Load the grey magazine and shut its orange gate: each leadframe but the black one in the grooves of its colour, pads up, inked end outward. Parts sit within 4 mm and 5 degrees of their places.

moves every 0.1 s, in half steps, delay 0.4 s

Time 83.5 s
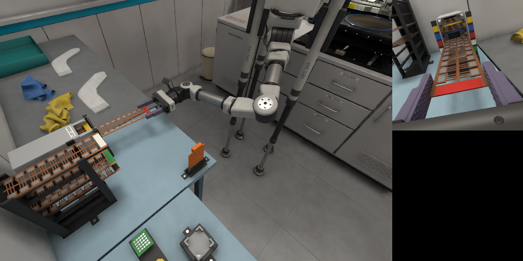C549 R441639396420504440439500580065e564624385

R500500488
R488500488
R471500487500492500500
R454498484500488500500
R437496469500488500500
R424496456500488500500
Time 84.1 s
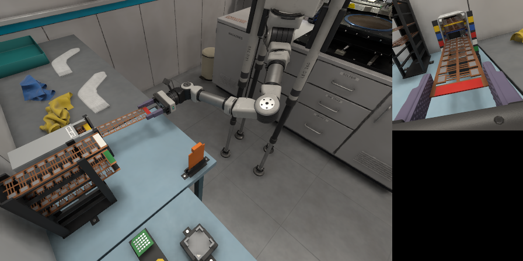C549 R442639395420504440440500580065e566624384

R418496442
R419498433
R421498429e449472518
R427498435
R442496449500500500500
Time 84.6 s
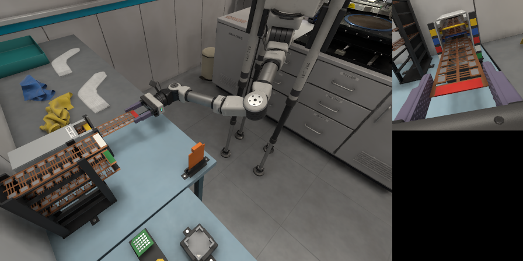C549 R428638388425505434434500575065e553623389

R459498464
R479498480
hold
R500500500500500500500
hold
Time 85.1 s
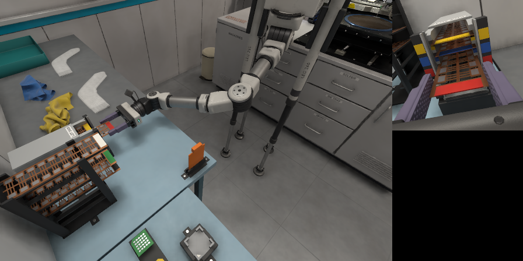C549 R408638371426505433433501574065e539618395

R500498500500502500523
hold
R500500500500500500500
R500500500
hold
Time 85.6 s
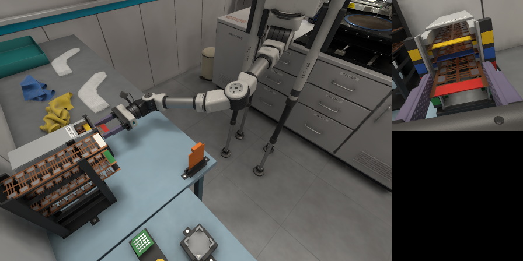C549 R406638369426506433433500574065e537617396

hold
R502500501
R513500513498500503500
R528502526496500507500
R542504528
R545502518
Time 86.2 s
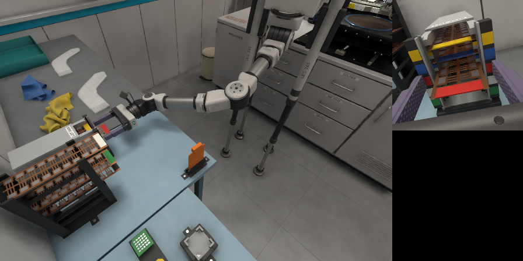C549 R406638369426506433433500574088e537617396

R543500491
R533502469
R508504456
R482502456
R462502458
